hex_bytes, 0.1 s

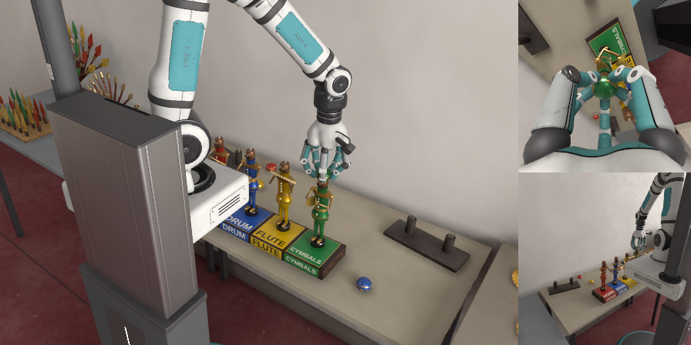R 165 627 995, 0 100 0, -85 0 52, 33, tips 0 -23 146, 23 -8 145, 15 21 146, -15 21 146, -24 -8 145. Base. Camera 905, 0 53 85, 100 0 0

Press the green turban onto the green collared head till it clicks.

800800800800800800C768008008008127FF7F68048117F77FD8117F67EE7FE7F6800800800
